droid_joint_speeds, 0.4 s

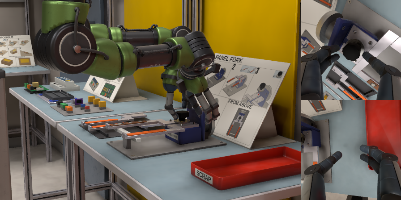R joints -4 -12 104 50 -67 78, 483 -100 151, 45 13 -88, -3 -99 -17, 40, tips 0 -29 145, 12 28 147, -12 28 147. L joints -11 15 75 10 -105 34, 564 136 111, 34 13 -93, -87 -34 -36, 51, tips 0 35 145, 12 -33 146, -12 -33 146. Torso joints 845. Base. Camera -311 -1164 439, 50 85 -18, 86 -51 -1

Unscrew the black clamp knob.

[0.00, 0.00, 0.00, 0.00, 0.00, 0.00, 0.68, 0.000, 0.000, 0.000, 0.000, 0.000, 0.000, 0.000, 0.000, 0.000, 0.07, 0.01, -0.02, -0.73, 0.03, -2.30, 0.59, 0.000, 0.000, 0.000, 0.000, 0.000, 0.000, 0.000, 0.000, 0.000, 0.000, 0.000, 0.000, 0.000]
